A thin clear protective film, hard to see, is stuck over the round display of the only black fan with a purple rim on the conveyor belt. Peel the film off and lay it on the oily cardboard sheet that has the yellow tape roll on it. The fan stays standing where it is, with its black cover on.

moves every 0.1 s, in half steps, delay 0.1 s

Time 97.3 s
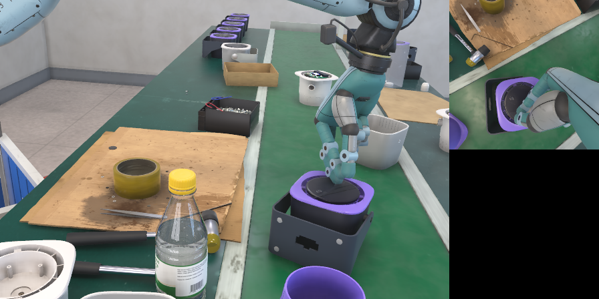C524 R550579412508579440466559573014t519547649i521559649m501598649r488551566l474550560e453503412

R496512505483502492500
R494512508476502489500
R494512508474502488500
R495514506474500488500
R495516506474500488500
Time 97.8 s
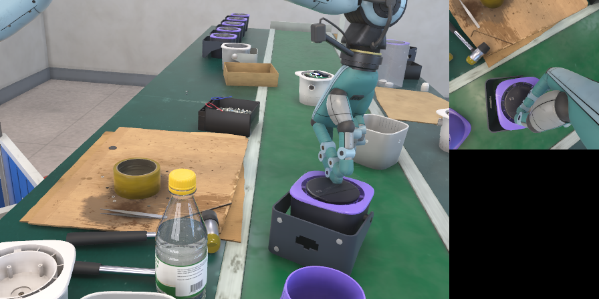C524 R549579413512573433470567568013t519547649i521559649m501597649r488551566l474550560e450501415

R496516505474500488500
R498518506473500490500
R496520505473502490500
R496520505474502491500
R498520503480502493500
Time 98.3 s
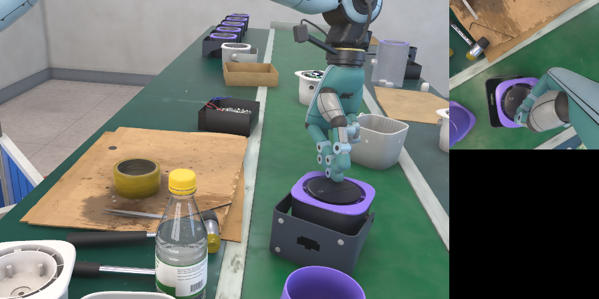C524 R549578415517562424476578558011t519547649i521559649m501593649r488551566l474550560e446500418

R498520499485500496500
hold
hold
hold
hold
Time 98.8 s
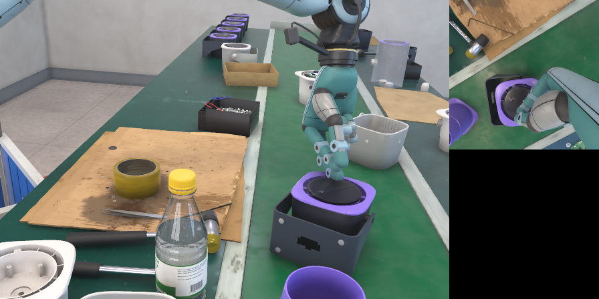C524 R548578416520557420479582553010t519547649i521559649m501591648r488551566l474550560e445499420

R505512486502502507500
R510506480513502512500
R514504475524502518500
R513504472529500522500
R512508477532500521500m499507501
R510508480532500521500m499505500
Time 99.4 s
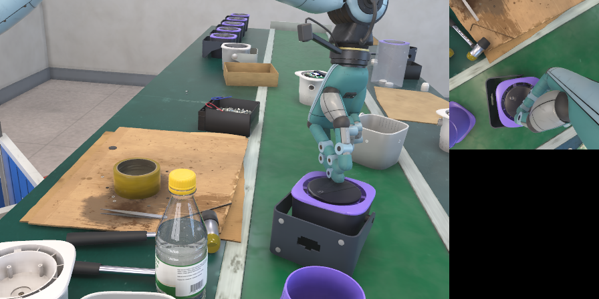C524 R550578414515567428473573563013t519547649i521559649m500597649r488551566l474550560e448500417

R508510483533502520500m499502500
R508510483533500520500
R509504482536500519500m500502501
R510500480537500520500m500500501
R512496477540500523500
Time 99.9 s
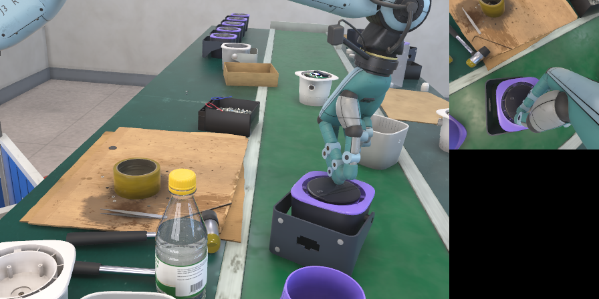C524 R551580411505583445464553577015t519547649i521559649m499599649r488551566l474550560e456504410

R513496472542500524500
R514500475542500524500
R512504477539500522500
R508506483526500515500
hold
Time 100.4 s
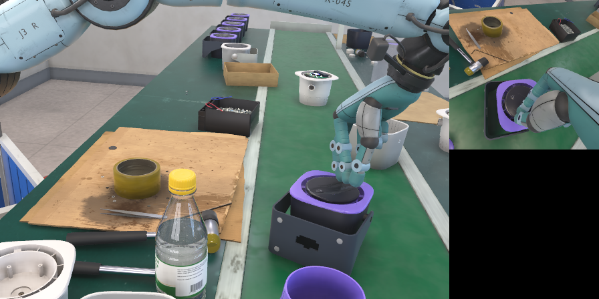C524 R553580408491595470458524588014t519547649i521559649m499599650r488551566l474550560e466513401

hold
hold
hold
Rm505508499
hold
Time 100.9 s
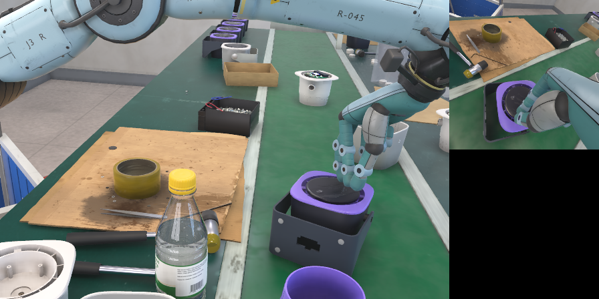C524 R553581407488596476457517589014t519547649i521559649m499599650r488551566l474550560e468515399

hold
hold
hold
hold
hold
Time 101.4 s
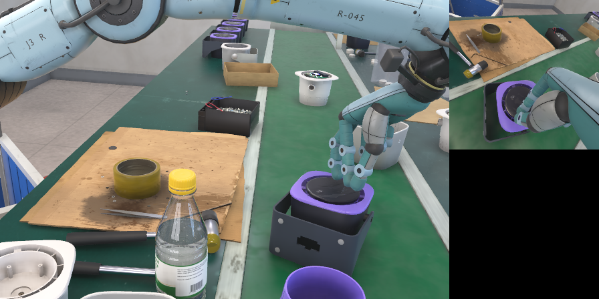C524 R553580407488596476458517589018t519547649i521559649m504607649r488551566l474550560e468515399

hold
hold
R499500502496490499500
R498502503491482496500
R495502506488484493500
R495502506484490491500
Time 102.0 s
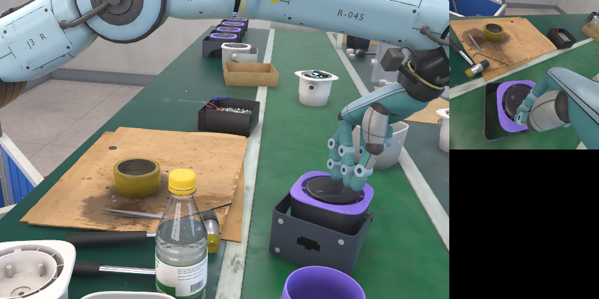C524 R553581407489596474454519587018t519547649i521559649m504607649r488551566l474550560e468515400

R494502508478496489500
R492506511475498486500
R491504516470498483500
R490508517466498482500m501501500
R490510517464500481500m501503501
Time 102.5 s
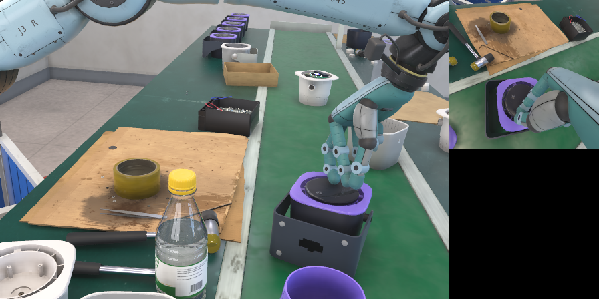C524 R552581408498592460453535581018t519547649i521559649m505605649r488551566l474550560e463510405

R490514517464500481500m501505502
R488516516464500481500m500508503
R488520516466500482500m499510503
R489522514466500485500m498513502
R490524513468500486500
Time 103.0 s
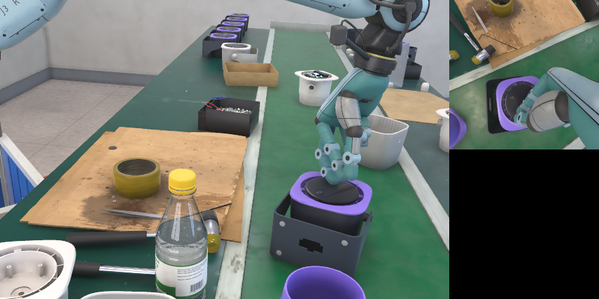C524 R550579411510580441459557571015t519547649i521559649m506600648r488551566l474550560e454504412

hold
hold
R501526498491500498500
hold
hold
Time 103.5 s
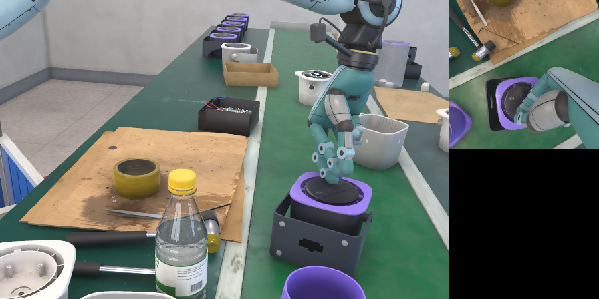C524 R549579413515572433463567564013t519547649i521559649m505597648r488551566l474550560e450501415

hold
R503524490502500507500
R508522483510500513500
R510518477521500518500
R512514477529500522500
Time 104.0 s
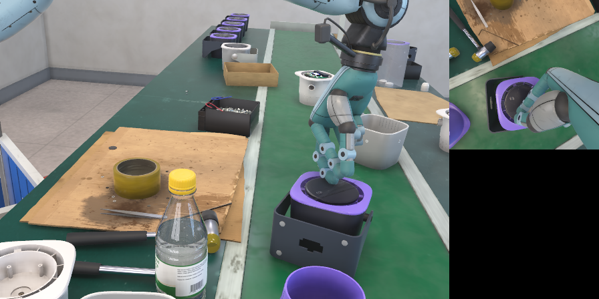C524 R550579412513576437461563567014t519547649i521559649m505598648r488551566l474550560e451502414

R512510474535500524500
R514508475536500525500
R514504475540500527500
R512504477541500526500m501506500
R511504478541500526500m502506499
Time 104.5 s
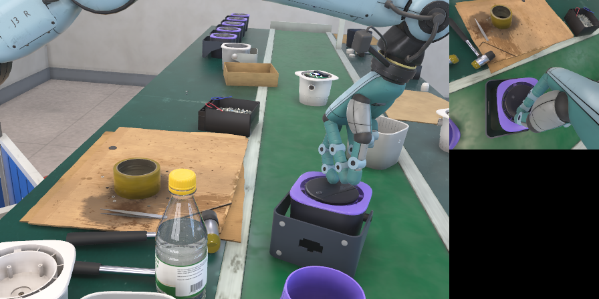C524 R552580409500591458453537580019t519547649i521559649m504608650r488551566l474550560e460508407

R510504480538500523500m502501499
R508500483531500518500m500498500
R506502489520500513500m499497500
Rm499497500
R501500498505500504500
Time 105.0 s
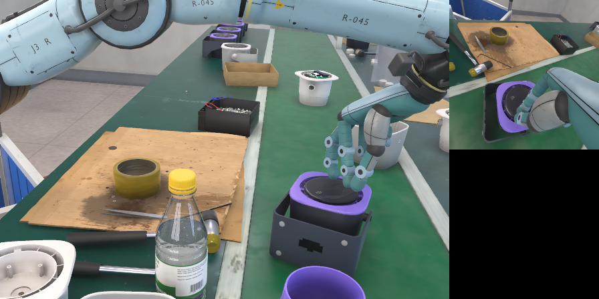C524 R553581406488597478450513585019t519547649i521559649m505608649r488551566l474550560e470517399

hold
hold
hold
R498500499m500518500
Rm500519500
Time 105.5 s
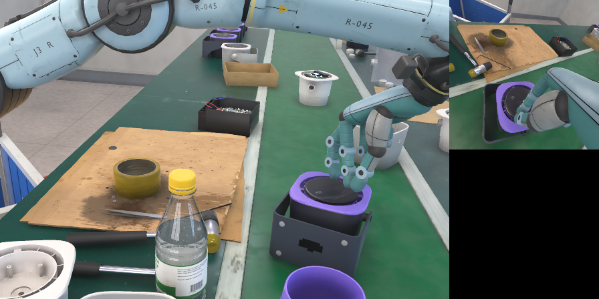C524 R553581406487597480450511586019t519547649i521559649m505608649r488551566l474550560e471518398

Rm500517499
hold
Rm500503500
hold
hold
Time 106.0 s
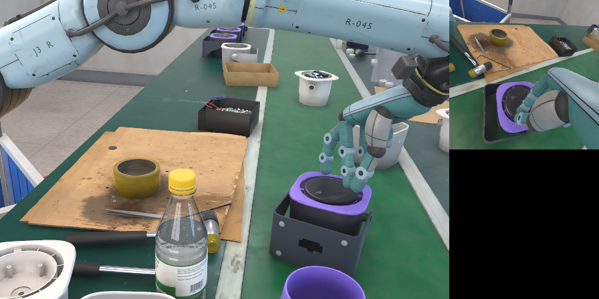C524 R553581406487597480450511586029t519547649i521559649m505629649r488551566l474550560e471518398

hold
hold
R499500502497490498500
R499502502491482496500
R498502503488482493500
R498502503488490493500
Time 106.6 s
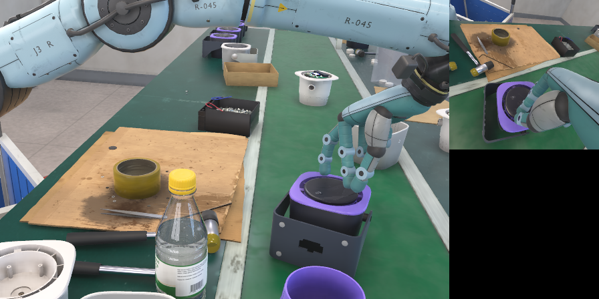C524 R553581406489597478446513583029t519547649i521559649m505629649r488551566l474550560e471518399

R496502505489496492500
R495504506489498492500
R494504508486500489500
R493506510481500488500m500501500
R492508511480500487500m499502501
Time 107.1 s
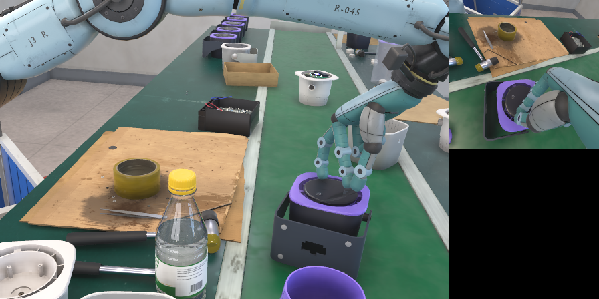C524 R552581407495595470444522580029t519547649i521559649m505628648r488551566l474550560e468514402

R492512511477500488500m498504501
R492512511477500488500m498506501
R492516511477500488500m497507501
R494518508
hold
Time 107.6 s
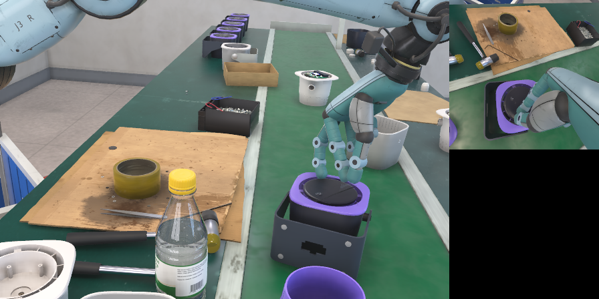C524 R551579409503592460446535577027t519547649i521559649m505625649r488551566l474550560e462509406

hold
hold
R500522500486500495500
R498520503483500492500
R496518505480500490500
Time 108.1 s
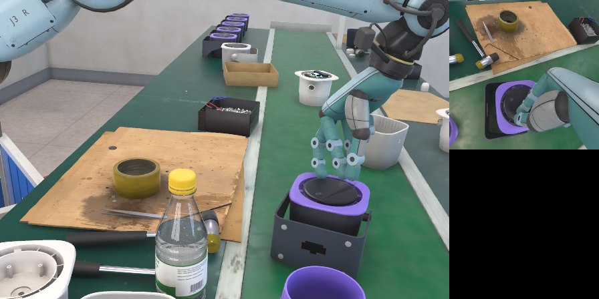C524 R551578410505590458447538576026t519547649i521559649m505623650r488551566l474550560e460507407

R494518505478500489500
R495518506478500489500
R494518508477500488500
R494518508477500488500
R492518507477500488500
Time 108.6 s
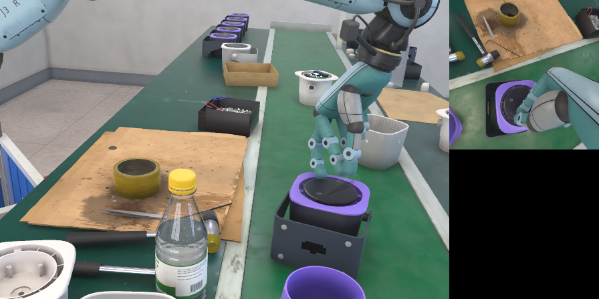C524 R550577411510586450450548572026t519547649i521559649m505621650r488551566l474550560e455504410

R494520508478500486500
R494520505478500486500
R496520505
R499522502485502494500
R501522498
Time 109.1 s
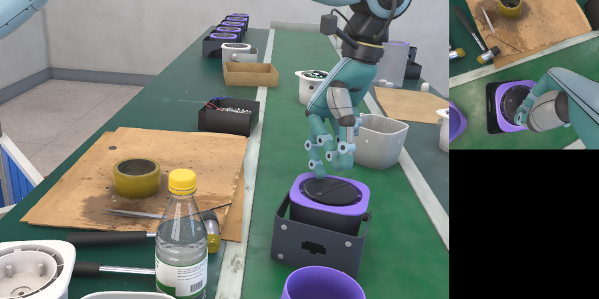C524 R548576413517580442454558567024t519547649i521559649m505619650r488551566l474550560e450500413

hold
hold
R502522494493500500500
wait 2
R501522498488502496500
R499520502483502492500
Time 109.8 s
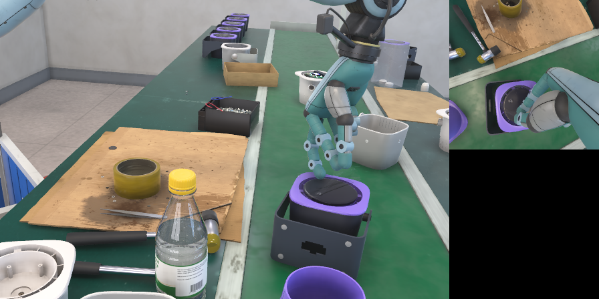C524 R548576413518579441454560566024t519547649i521559649m505619651r488551566l474550560e449500413

R496520505478500489500
R494518505477500488500
R492518507477500488500
R492518507478502486500
R494518508480502487500
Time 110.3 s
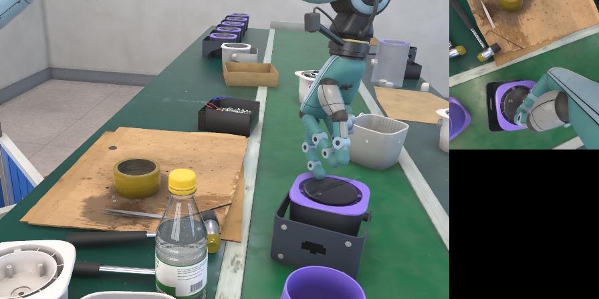C524 R547575414522572435458567561024t519547649i521559649m505618651r488551566l474550560e446498415

R495518506480502487500
R498518503
R500518500486500495500
hold
hold
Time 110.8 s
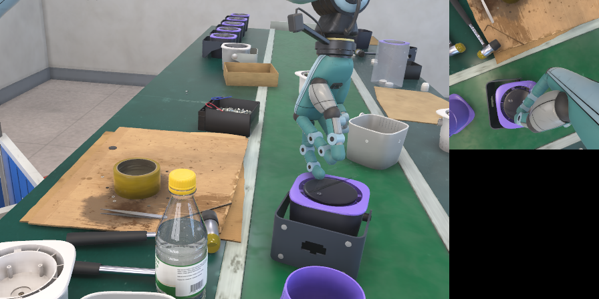C524 R546574416527565429463575555023t519547649i521559649m505616651r488551566l474550560e442496418

hold
hold
R500518497491502496500
R497518500486502492500
R495516504481500488500
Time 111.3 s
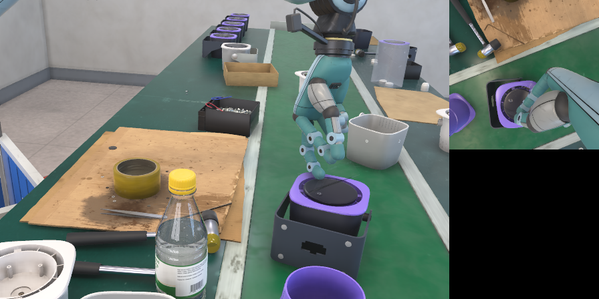C524 R546574416527564428464576554023t519547649i521559649m505616651r488551566l474550560e441496418

R495516506478500489500
R494516508478500489500
R494516508480502490500
R495516504484502491500
hold
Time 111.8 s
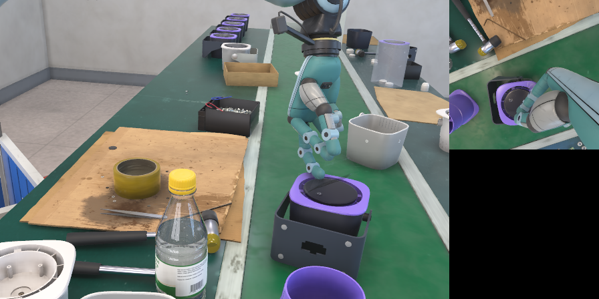C524 R544574418532554422470584546023t519547649i521559649m504616651r488551566l474550560e438495420

hold
R502516497
hold
hold
R501512496491500498500
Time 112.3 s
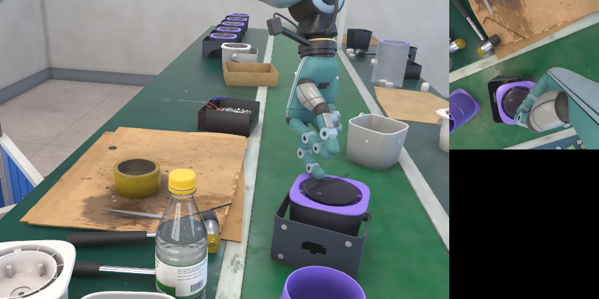C524 R544574418532552421472585544022t519547649i521559649m504615652r488551566l474550560e437494421

R500510497490500497500
R500508497486502495500
R498506499488502493500
R500506500486502492500
R499506502484500491500
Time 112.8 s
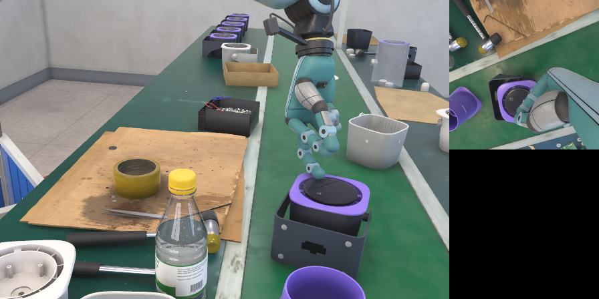C524 R544573418534548419474588541024t519547649i521559649m504618652r488551566l474550560e436494422

R498506503483500490500
R494506505483500490500
R496506502486500492500m501514495
Rm502517494
R500506500m504518494
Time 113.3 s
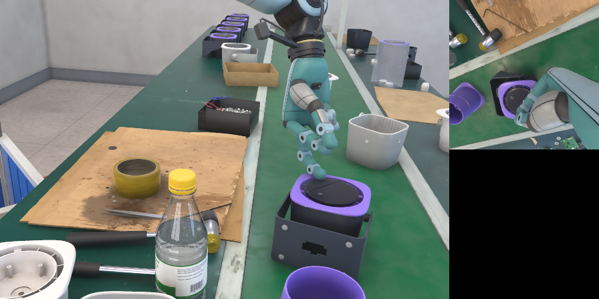C524 R543572419537539415479592533024t519547649i521559649m504619650r488551566l474550560e434494423

Rm504523494
Rm504524494
R498508499m503524494
R498508499494500501500
R496508502491500498500
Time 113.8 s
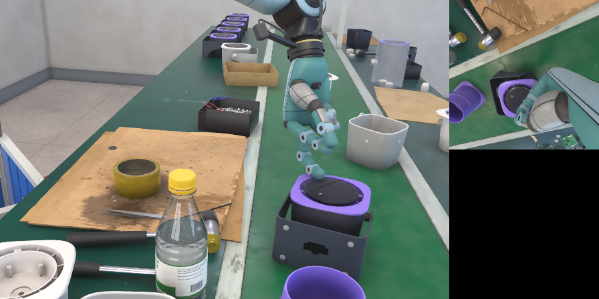C524 R544572419537538415481593533026t519547649i521559649m506621649r488551566l474550560e434494424

R494508505486500495500
R491508508483500492500
R490508507482500491500
R490508507480500490500
R490508507480500490500
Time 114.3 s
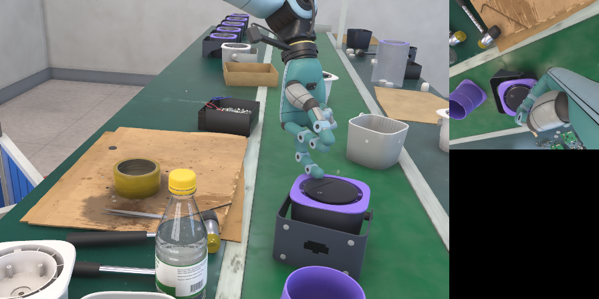C524 R543571421538531413486595527026t518548649i520560649m507622649r488551566l474550560e433494425

R491510508478500489500m497510500
R492510507478502489500m494513499
Rm492516497
R496506502m491524493
hold
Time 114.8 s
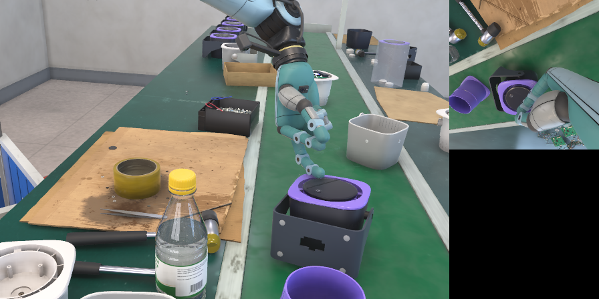C524 R541571422540520410492598518025t518548649i520561649m504620651r488551566l474550560e431494427

R500506497494500498500m495524493
hold
hold
R500502497500500503500
R497498498507500508500
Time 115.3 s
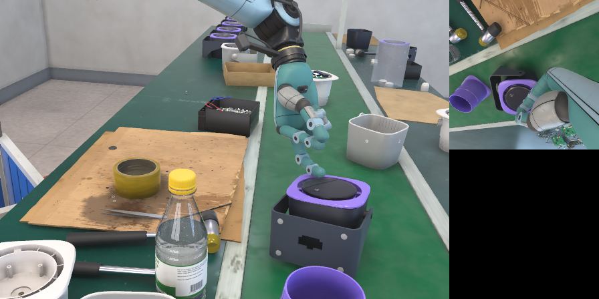C524 R541571422540519410492598517025t518548648i520561649m502621651r488551566l474550560e431494428

R500496493513500512500
R504498488516502515500
R511502486520500517500
R513504482523500520500
R517508480527500520500
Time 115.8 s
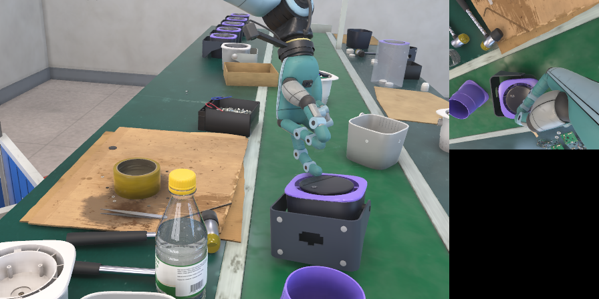C524 R541570421538532413483594528027t518548649i520560649m501625649r488551566l474550560e432493425

R517510480530500523500
R517514480533498522500
R517516480535498524500
R516514482532498524500
R514510481529498524500
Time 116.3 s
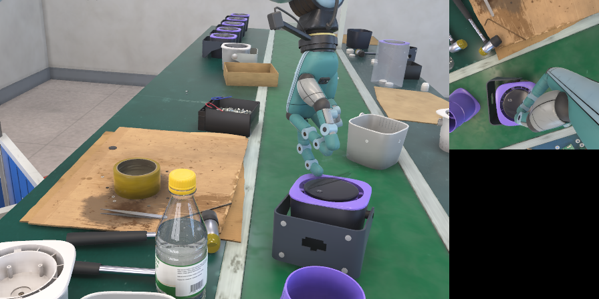C524 R544572418532555423470583547028t519548649i521560649m500627649r488551566l474550560e436493420

R513506482528500523500m510503500
R512504484526500522500m513502501
R512504484524500521500m513500501
R511500486521500518500m508499501
R511500486521500518500m498499500
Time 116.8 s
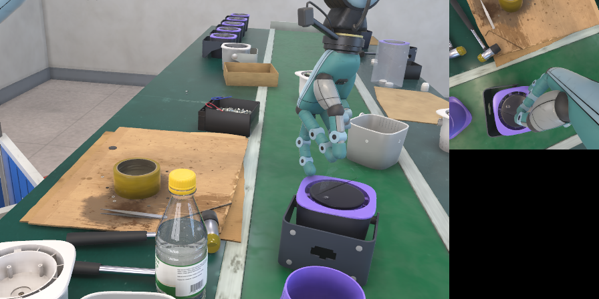C524 R546573415523573436458567561029t519548649i521560649m513630649r488551566l474550560e444496416

R511500486521500516500m492499500
R513502482522500517500
R513504482522500517500
R511502486518500513500
hold
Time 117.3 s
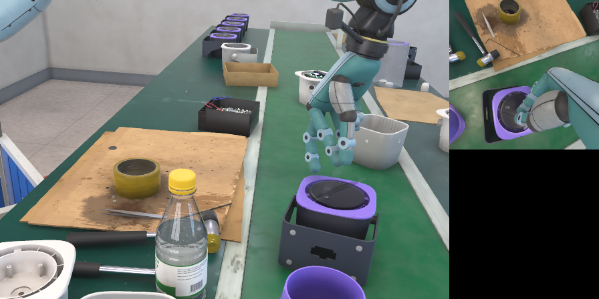C524 R548574413514584447451552570029t519548649i521560649m506629649r488551566l474550560e451500412

hold
hold
hold
hold
R505502494502502504500
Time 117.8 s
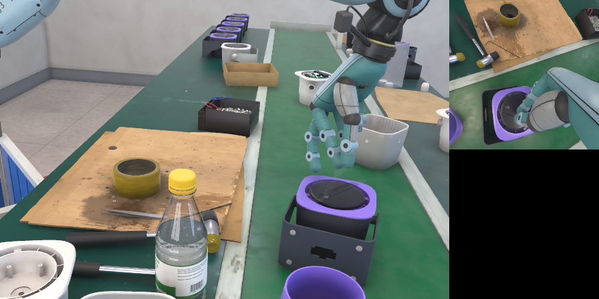C524 R549574412512586450450549572029t519548649i521560649m506629649r488551566l474550560e453502410

R510504487507504508500
R520508477512506511500
R524510471518508513500
R528514466524508518500
R528518466527508520500
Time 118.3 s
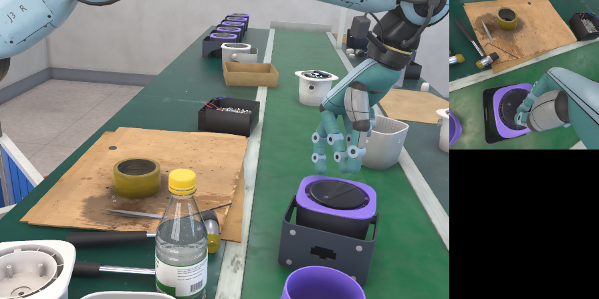C524 R551576409505590456450540576029t519548649i521560649m506629649r488551566l474550560e458506408

R527520468530508523500
R524524471531508526500
R525522474532508524500
R525522476529508522500
R529516482519506514500
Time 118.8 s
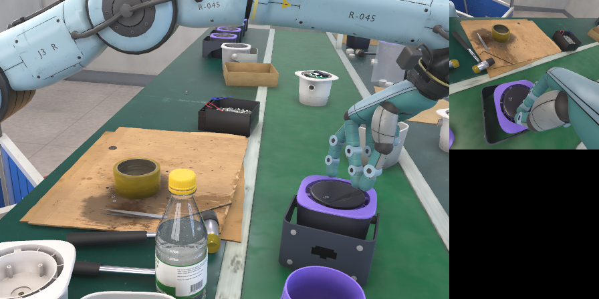C524 R556580404488596476449515585029t519548649i521560649m506629649r488551566l474550560e472519399

R534510485
R532504487505510504500
R531500486502520501500
R523500482500532500500
R516500485500538500500
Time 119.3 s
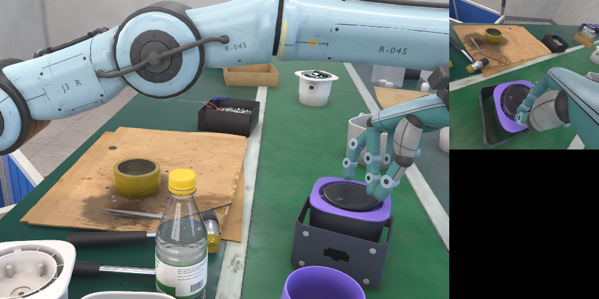C524 R562581401482597483456507589029t518548649i521560649m506629649r488551566l474550560e481531394

R509500484500542500500
R505498486500542500500
R502500487500544500500
R498500489500544500500
R494498491500544500500
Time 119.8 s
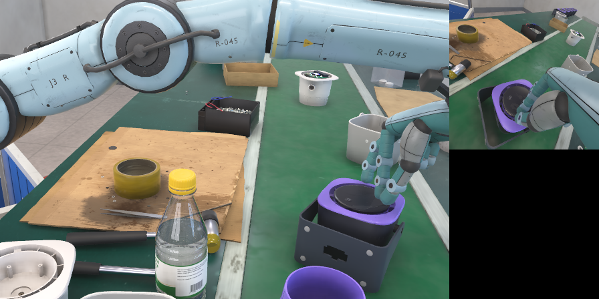C524 R563581399478597489483507598029t518548648i521560649m506629649r488551566l474550560e478528390

R492498491500544500500
R489498492501544498500
R488500493501544498500
R486500495500544497500
R489500494498544499500
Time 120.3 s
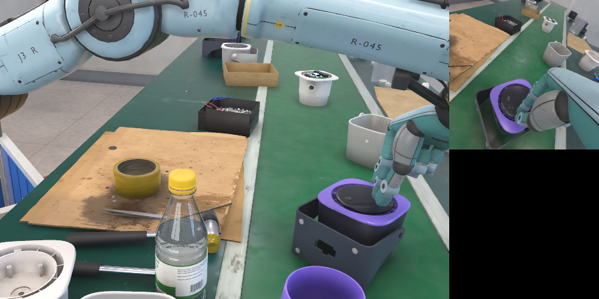C524 R561582397475597496513507599028t518548648i521560649m506629649r488551566l474550560e470518387

R486498495500544500500
R488498496500544500500
R487498498501544498500
R487498498501542498500
R487500498498540499500
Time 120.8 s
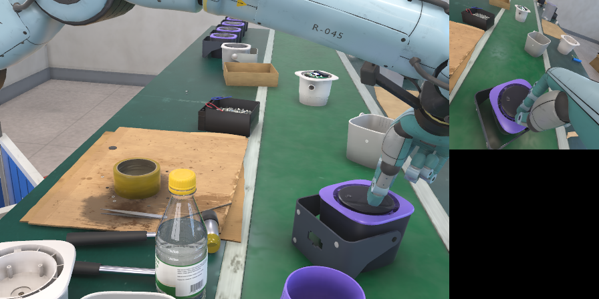C524 R559581397475597504542507590028t518548648i521560649m506629649r488551566l474550560e460509386

R488500499500536500500
R491498498500528500500
R493500500500522500500
hold
hold
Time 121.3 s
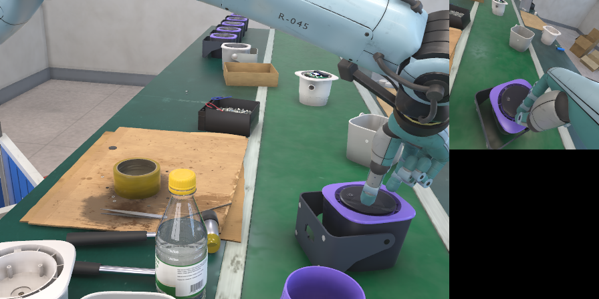C524 R557581397477597509560507579028t518548648i521560649m506629649r488551566l474550560e452502387

hold
hold
hold
R500502500t505520493i503481492m499500500
R500504500t501505498i501495498
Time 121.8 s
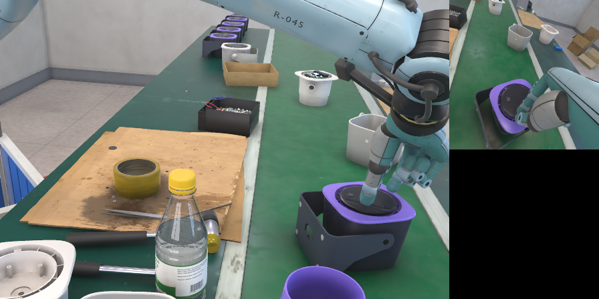C524 R557582397477597509562507578028t518548648i520560649m506629649r488551566l474550560e451502387

R500506500t500498499i501502500m501500500
Ri501502500m501500500
Rt500498500i500503500
R500498500t500498500
Rt501496500i499505500m499457493r500499502l500499502
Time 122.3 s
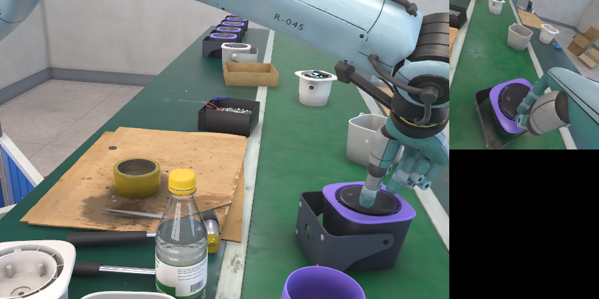C524 R557582397477597509562507578033t517545648i521563649m506629649r488551566l474550560e451502387

Rt501492500i498508500m499436474r500497507l501497506
Rt501489500i498510500m500437457r500498505l500498504
Rt501486500i498511500m502469460r500498508l501498506
Rt501484500i499512501m501487475l500500504
Rt501483499i499512500m501495487r500499505
